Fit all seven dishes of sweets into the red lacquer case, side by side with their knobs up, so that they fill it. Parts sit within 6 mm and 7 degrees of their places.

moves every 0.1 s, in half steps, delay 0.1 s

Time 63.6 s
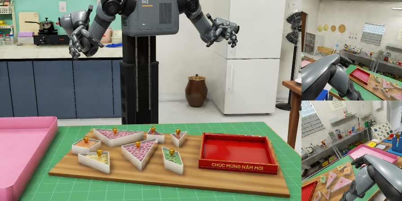C516 R435548604566558452435512425096t517487622i529606624m506607625r482607621e412561723 L577548650449555434436527572096t517513622i529394624m506393625r482393621e587552785

hold
B504500504
B515500515
B529501530
L506504492 B542502544
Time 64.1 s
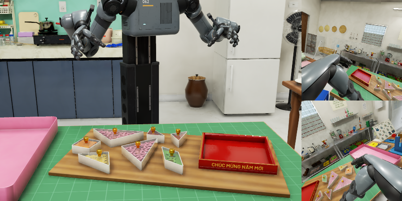C516 R440548600567558453437512424096t517487622i529606624m506607625r482607621e414561720 L580547650451555432434527570096t517513622i529394624m506393625r482393621e587552784

R511504486 B552503553
B558503557
L504502500 B559503559
R502498504 B557503556
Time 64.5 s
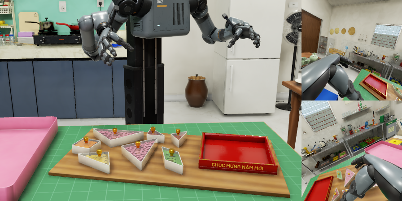C516 R476548571574558465450512414096t517487622i529606623m506607625r482607621e428561689 L606548644462555426423527558096t517513622i529394624m506393625r482393621e589552780

B550503550
B540502539
R496498504 B527501525
L494496504 B513500510
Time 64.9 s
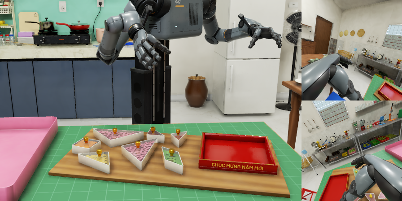C516 R510549553578559476463512408096t517487622i529606624m506607625r482607621e446561661 L629549644473555421416526547096t517513622i529394623m506393625r482393621e592551776

R488496507
hold
hold
L502502498
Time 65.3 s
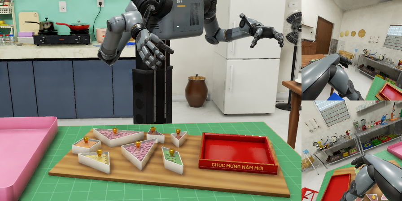C516 R510548553578558476463512408096t517487622i529606623m506607625r482607621e449561657 L629548644474555421416527546096t517513622i529394623m506393625r482393621e593552774

hold
hold
hold
hold
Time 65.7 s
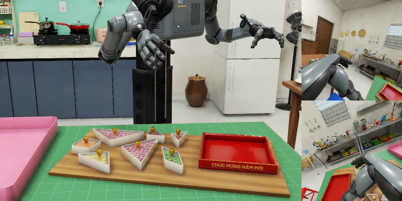C516 R511548552578558477463512408096t517487622i529606624m506607625r482607621e449561658 L630548644474555421415527546096t517513622i529394623m506393625r482393621e593552774

hold
hold
hold
Rr501485501
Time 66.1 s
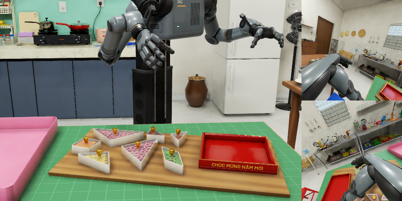C516 R511548552578558477463512408096t517487622i529606623m506607625r482607621e449561657 L629548644474555421415527546096t517513622i529394623m506393625r482393621e593552774

Rr504457493
Rr505438466
Rr503450449
Rr501476457
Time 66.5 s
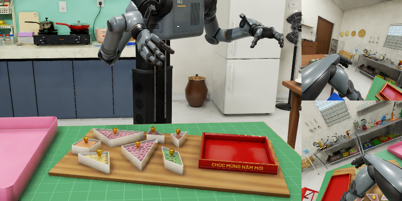C516 R511548552578558477463512408096t517487622i529606623m506607625r487552603e449561657 L629548644474555421415527546096t517513622i529394623m506393625r482393621e593552774

hold
Rr500499493
Rt500501501i500499501m500498500r500500495
R500496500t500507502i499493501m500493500
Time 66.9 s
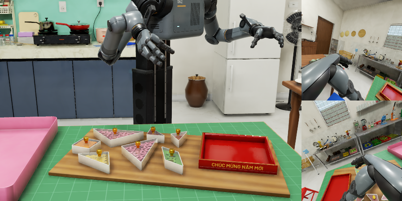C516 R511548552578558477463512408096t517487622i529606624m506607625r487539570e449561657 L629548644474555421415527546096t517513622i529394623m506393625r482393621e593552774

R500494500t500511502i499489501m500488500r500501498
R500494500t500510501i499486500m500488500
Rt500511500i499488500m500488500
Rt500510500i499488500m500488500
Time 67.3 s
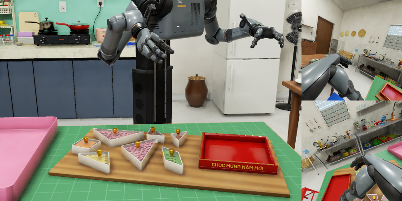C516 R511547552578558477463512408079t517498624i528592625m506595625r487540567e449561657 L629548644474555421415527546096t517513622i529394623m506393625r482393621e593552774

Rt500511500i499487500m500488500
Rt500513500i499488500m500488500
Rt500511500i499488500m500488500
R502498500500500498500t500510500i500495500m500490500
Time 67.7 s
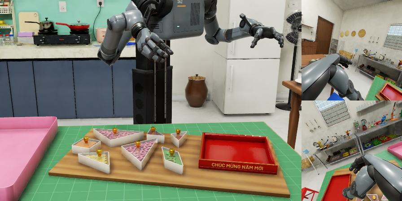C516 R511547552578558477463512408050t517512624i526577625m506580625r487540567e449561657 L629548644474555421415527546096t517513622i529394623m506393625r482393621e593552774

R506494500500500494500t500509500i500496500m500495500
R514486501501500486500t500500499e500502502
R522478503499500474500t500509498i499493499m500494498r500500498e502500504
R526468503500500464500t500502500i500499500m500498500r500500501e504502506
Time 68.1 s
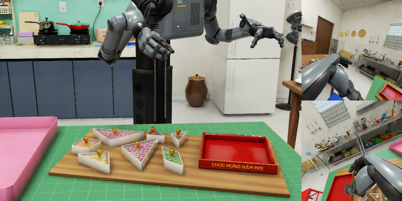C516 R514545553582552477464515408036t517519623i526572625m506573625r487540567e449561657 L629548644474555421415527546096t517513622i529394623m506393625r482393621e593552774

R528456503500500454500t500508499i500497499m500496499r500500499e506502506
R530444503503500444500t500499501i500503501m500502501r500500501e508502506
R524434503505502434500e510504508
R514424501509504426500e510504508
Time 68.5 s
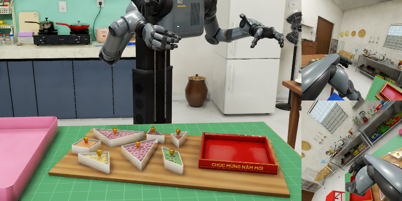C516 R520533553595519477472529408029t517524623i526570625m506570624r487540566e450561658 L629548644474555421415527546096t517513622i529394623m506393625r482393621e593552774

R500418498514504415500e512504511
R480416491518506405500e513506513
R457422484523508397500e515506515
R435432475529510389500e515506515
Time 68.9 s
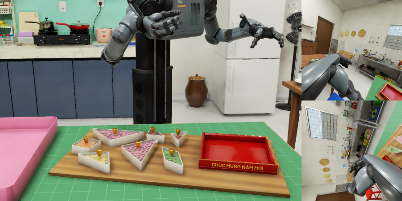C516 R518513552587460471495551414032t517523624i526571625m506571625r487540567e452562660 L629548644474555421415527546096t517513622i529394623m506393625r482393621e593552774

R410454464535512381500e517508515
R388484455540514376500e519508515
R374524448546518372500e521508517
R368570446552520368500e523508517
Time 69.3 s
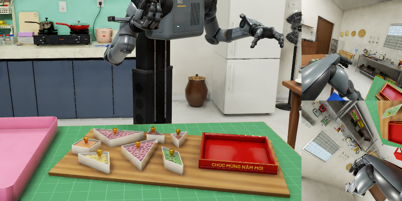C516 R495504542525419446539559429032t517523624i526571625m506571625r487540567e455563663 L629548644474555421415527546096t517513622i529394623m506393625r482393621e593552774

R372614450556524366500e521508515
R376644452556530376500
R374652454551536394500
R368646456548542412500e498510462
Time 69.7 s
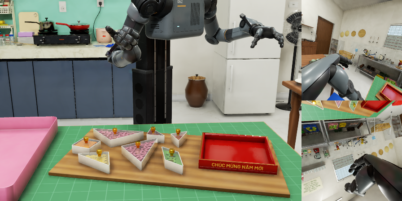C516 R465531531449461423571532437032t517523624i526571625m506571625r487540567e459565665 L629548644474555421415527546096t517513622i529394623m506393625r482393621e593552774

R374642462548542422500e494510450
R393642475549540426500e494508446
R416640490549538426500e494506446
R444634503549534426500e496504446
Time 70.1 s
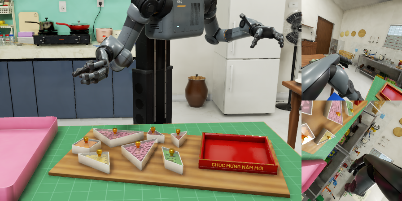C516 R439564524423526441563517425032t517523624i526571625m506571625r487540567e459567656 L629548644474555421415527546096t517513622i529394623m506393625r482393621e593552774

R471624513549530428500e498502448
R497608520547524428500e498500448
R517590523547520430500e498500450
R533570526545514434500e500498452
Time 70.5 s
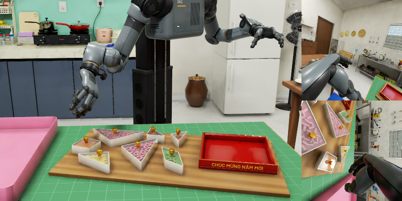C516 R435592529443579476555515418032t517523624i526571625m506571625r487540567e458568645 L629548644474555421415527546096t517513622i529394623m506393625r482393621e593552774

R547548524541508436500
R555530525537504440500
R557514525535500444500
R555498523530496447500
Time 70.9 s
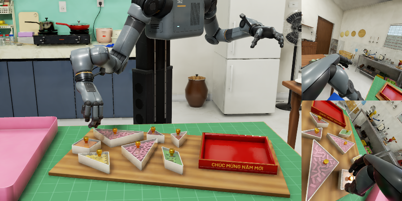C516 R447603536484599506557514419032t517523624i526571625m506571625r487540567e459567635 L629548644474555421415527546096t517513622i529394623m506393625r482393621e593552774

R553488520526492451500
R545480518522490457500
R539476516518490463500
R533476514515490469500
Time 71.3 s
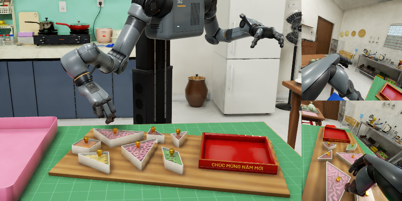C516 R459599541517595525566508425032t517523624i526571625m506571625r487540567e459566628 L629548644474555421415527546096t517513622i529394623m506393625r482393621e593552774

R526478511511492474500
R520480509509494478500
R514484507507494484500
R508490504504496490500
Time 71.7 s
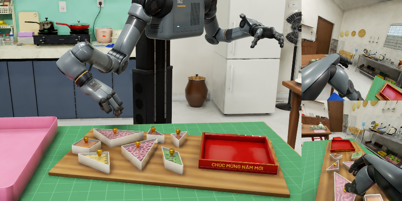C516 R465595544533588534571501429032t517523624i526571625m506571625r487540567e460565624 L629548644474555421415527546096t517513622i529394623m506393625r482393621e593552774

R504494502
hold
hold
hold
R498516502e484494509
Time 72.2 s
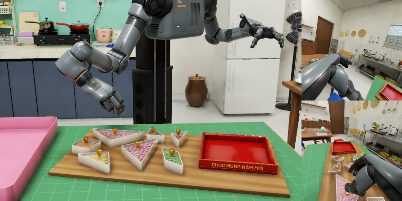C516 R466593544535587536572500430032t517523624i526571625m506571625r487540567e460565623 L629548644474555421415527546096t517513622i529394623m506393625r482393621e593552774

R496532504500498500500e475492515
R494544508e485496513
R494548508
R494542506
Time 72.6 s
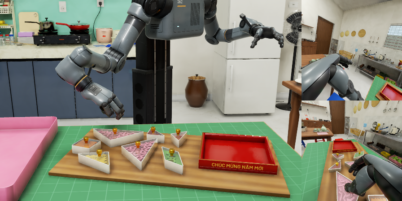C516 R465599545534587536572500431032t517523624i526571625m506571625r487540567e457564625 L629548644474555421415527546096t517513622i529394623m506393625r482393621e593552774

R496530504
R500516502
hold
hold
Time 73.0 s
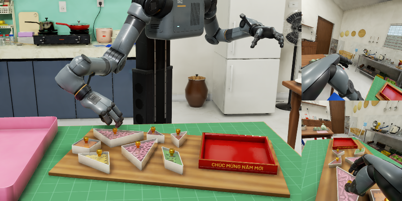C516 R464606546534587536572500431032t517523624i526571625m506571625r487540567e458564626 L629548644474555421415527546096t517513622i529394623m506393625r482393621e593552774

hold
R500508500t500506500i499493500m500495500
R498520500
R500528500i499493499m500495500
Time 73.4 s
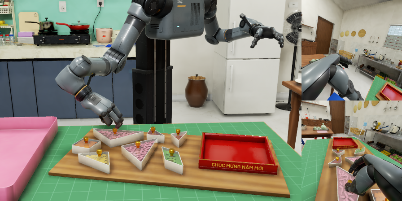C516 R464608546534587536572500431027t517525624i525568625m506569625r487540567e458564626 L629548644474555421415527546096t517513622i529394623m506393625r482393621e593552774

R500530500t500504500i499493499m500495500
R500524500t500504500i499494500m500495500
R500516500t500504500m500495500
R500508500t500505500i500495500m500495500
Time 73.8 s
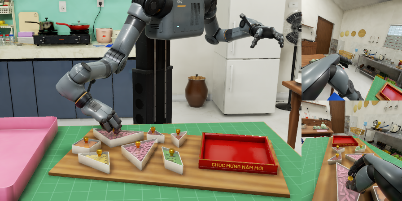C516 R464613546535587536572500431014t517530624i525560625m506563625r487540567e458564625 L629548644474555421415527546096t517513622i529394623m506393625r482393621e593552774

Rt499500500i500499500m500495500
Rm500495500
Rm500497500
Rt501515495i499491497m500495497r500500499
Rt503529489i499485494m500490494r500500497
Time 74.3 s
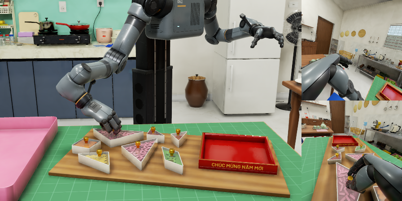C516 R465613546534587536572500431012t517530624i525559625m506558625r487540567e459564625 L629548644474555421415527546096t517513622i529394623m506393625r482393621e593552774

Rt505537483i498481492m500486492
Rt504529489i499485494m500489495r500500497
Rr500500497
Rt505530487i499483493m500488494r500500497
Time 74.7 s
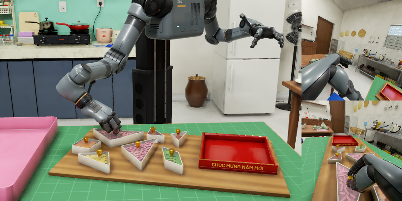C516 R464614546534587536572500431007t516534623i524558625m506557624r487540564e459565625 L629548644474555421415527546096t517513622i529394623m506393625r482393621e593552774

R500500500t506533485i498481492m500486493r500500497
R500488500r500500497
R500470500t505530486i499482492m500487493
R500442500t504525490i499484494m500490495r500501497
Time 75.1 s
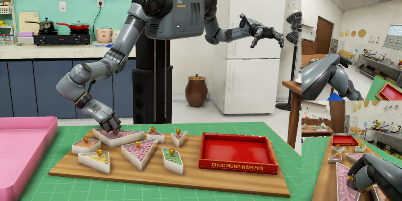C516 R464613546534587536572500431007t516534623i525558625m506557624r487540560e458565626 L629548644474555421415527546096t517513622i529394623m506393625r482393621e593552774

R506422500t505528488i499483493m500488494
R526420493500504498500t505531486i498481492m500487493
R549434486500508498500t506533484i498480491m500486492r500501499e502502506
R571458479500518498500e507508518
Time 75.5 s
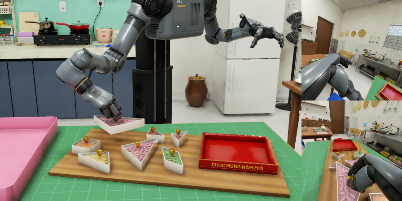C516 R467599545535587535571500430007t516534623i525559625m506557624r487541557e457564627 L629548644474555421415527546096t517513622i529394623m506393625r482393621e593552774

R587482476500530498500r500501499e525520527
R591494478500536500500t506532485m500486493e543530530
R591496478500538500500
R591496478498540498500
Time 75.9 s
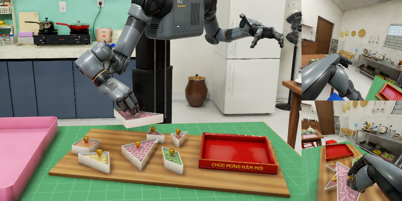C516 R484594540541587528556500417007t516534623i525558625m506557624r486542556e462568632 L629548644474555421415527546096t517513622i529394623m506393625r482393621e593552774

R591496476498540498500
R589498476500540500500e535514524
R589498476500538500500e505504520
R589498480500538498500e495500512
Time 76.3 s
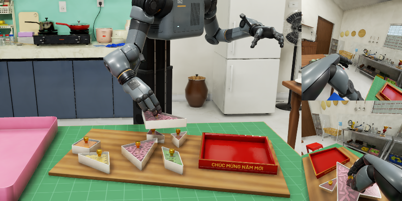C516 R504593535548587515529500404007t517534623i525558625m506557624r486543556e473573637 L629548644474555421415527546096t517513622i529394623m506393625r482393621e593552774

R589498480500540498500e502500502
R591500478500540500500e516504493
R593498478498538500500e535508484
R593500478500538500500e537506474
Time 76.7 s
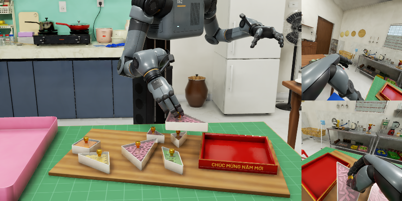C516 R524593530550587501500501400007t517534623i525559625m506557624r486543556e474573637 L629548644474555421415527546096t517513622i529394623m506393625r482393621e593552774

R593500478500540500500e536502462
R589498476500540500500e546500458
R589498476500540498500e556498452
R591498476500540498500e570496453
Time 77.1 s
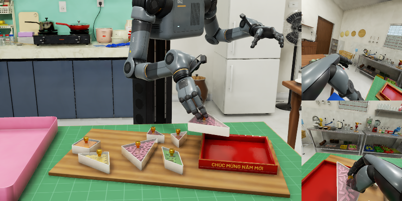C516 R544593525548587486471501404007t517534623i525559625m506557624r486543556e483574630 L629548644474555421415527546096t517513622i529394623m506393625r482393621e593552774

R593498478500540500500e572490447
R595498478500538500500e573480437
R591498476498538500500e577472437
R587500476498532500500e583466446
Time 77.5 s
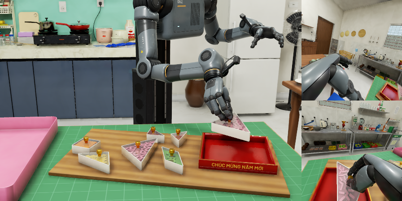C516 R565593519542587473445501417007t517534623i525559625m506557624r486543556e499572618 L629548644474555421415527546096t517513622i529394623m506393625r482393621e593552774

R581504480500522498500e568462449
R559510487500512498500e544470464
R530514491
R512510497
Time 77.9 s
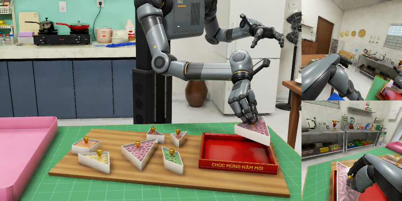C516 R582595515536587465431500428007t517534623i525558625m506557624r486543556e514564608 L630548644474555421415527546096t517513622i529394623m506393625r482393621e593552774

R502502500
hold
hold
R498512496502496504500
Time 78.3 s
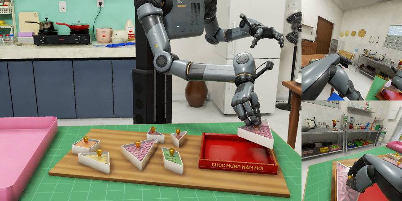C516 R583597514536586465430500428007t517534623i525558625m506557624r486543556e515564607 L629548644474555421415527546096t517513622i529394623m506393625r482393621e593552774

R496526492504494508500
R496530494502494506500
R498528498
R498530500
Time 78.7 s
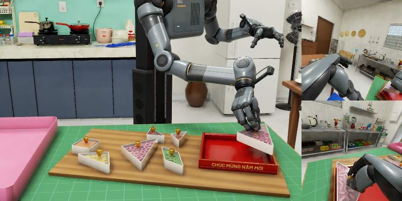C516 R583601513534588468433498426007t517534623i525559625m506557624r486543556e515563606 L629548644474555421415527546096t517513622i529394623m506393625r482393621e593552774

R502528502
R502528502
R504528500t504525490i499484493m500490495
R504522500t501509497i500494498m500497498
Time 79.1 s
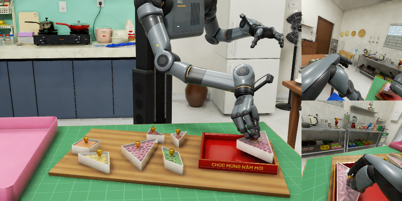C516 R583608513534588468433498426007t517534623i525558625m506557624r486543556e516563607 L629548644474555421415527546096t517513622i529394623m506393625r482393621e593552774

R502514500t500499500i500501500m500501500
R500506500t500499500i500501500m500501500
R500502502t500499500i500502500m500502500
Rt500499500i500502500m500502500
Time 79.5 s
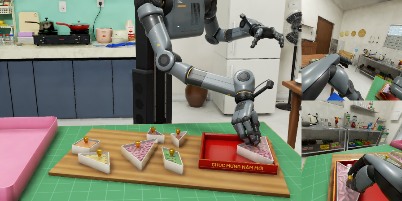C516 R583612513534588467433498426011t517532624i525560625m506558624r486543556e517563607 L629548644474555421415527546096t517513622i529394623m506393625r482393621e593552774

Rt500495500i501506500m500506500r500499502
Rt500492500i501510499m500511500r500499505
Rt500494500i501507499m500509500r500498508
Ri500503500m500505501
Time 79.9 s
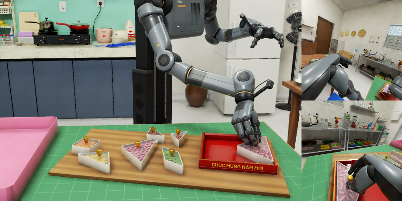C516 R583612513534588467433498426021t517528624i525566625m506564624r487542558e517563607 L629548644474555421415527546096t517513622i529394623m506393625r482393621e593552774

Rr500499505
Ri500499500r500500503
R498500500
Rm500499500
Rr500500501
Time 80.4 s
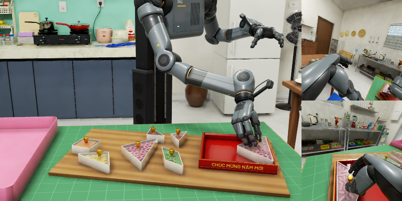C516 R583612513534588467433498426028t516524624i525569625m506569625r487540566e517563607 L629548644474555421415527546096t517513622i529394623m506393625r482393621e593552774

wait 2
R500480500t500498500i500502500m500503499
R496460500
R484442501500496500500i500502500m500503500
R464438502500490500500
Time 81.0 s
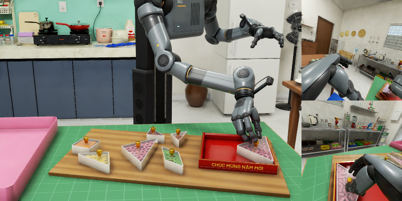C516 R583608513534588467433498426030t516523624i526570625m506570624r487540567e516563607 L629548644474555421415527546096t517513622i529394623m506393625r482393621e593552774

R432450501498480500500m500500501e420522508
R406470502498470498500e389526517
R392488503498464496500e377520524
R390496503498462496500e375508528
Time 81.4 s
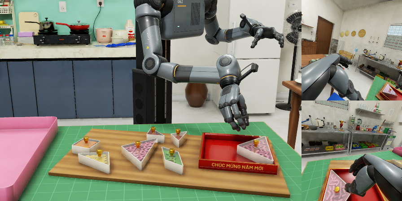C516 R570598513539588472445498417032t516523623i526571625m506572625r487540567e500568609 L630548644474555421415527546096t517513622i529394623m506393625r482393621e593552774

R392502503500462498500e377494526
R392504503500462498500e381480523
R392504503500462496500e381464521
R390502501500462496500e383450515
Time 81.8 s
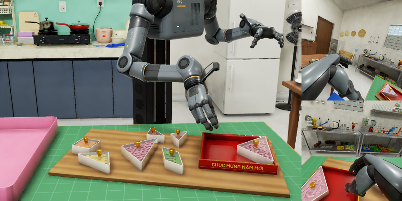C516 R546598514547587484470499405032t516523623i526571625m506571625r487540567e473567614 L629548644474555421415527546096t517513622i529394623m506393625r482393621e593552774

R390504501500462496500e386434507
R392504501500462496500
R396504501502464496500
R398504501502466496500e425402485
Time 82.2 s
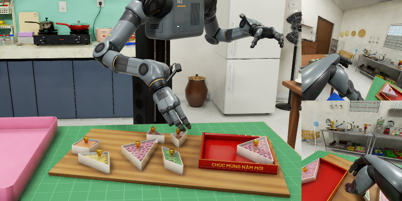C516 R522598515553585498499499400032t516523623i526571625m506571625r487540567e448553616 L629548644474555421415527546096t517513622i529394623m506393625r482393621e593552774

R398506499502466498500e456436492
R396508497502466498500e488480497
R404514500502470496500e504504496
R416522500502476496500
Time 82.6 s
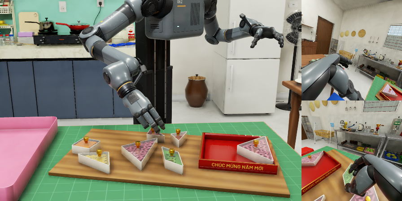C516 R500599515553584513524499403032t516523623i526571625m506571625r487540567e438540614 L629548644474555421415527546096t517513622i529394623m506393625r482393621e593552774

R440526501502484498500
R468528501
R488520501
R496508502
